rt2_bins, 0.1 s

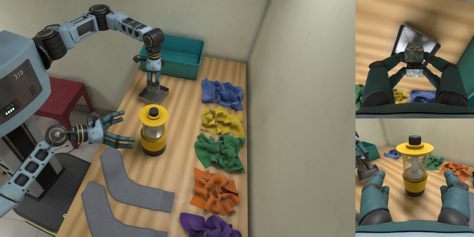R 468 94 165, 68 69 -26, 71 -70 0, 112, tips 19 -66 131, 19 66 131, -19 66 131, -19 -66 131. L 414 442 109, 0 0 -100, -35 94 0, 29, tips 19 22 130, 19 -23 131, -19 -23 131, -19 22 131. Base. Camera 796 -346 847, -19 63 -75, 92 38 8

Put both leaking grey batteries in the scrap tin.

0 128 128 128 128 128 128 0 128 128 128 128 128 128 128 128 128 128 128 128 128 128 125 128 128 128 223 128 128 128 128 128 128 128 128 128 128 128 128 128 128 128
